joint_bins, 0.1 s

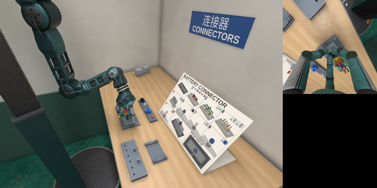R joints 46 -5 121 -27 -87 -140, 259 -250 890, 1 2 -100, 3 100 2, 13, tips 0 -15 152, 12 7 152, -13 8 152. Torso joints 745. Base. Camera -83 -735 1432, 56 60 -56, 72 -69 -2

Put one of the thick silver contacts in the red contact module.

143 135 120 129 132 126 22 128 128 128 128 128 128 128 128 128 128 128 128 128
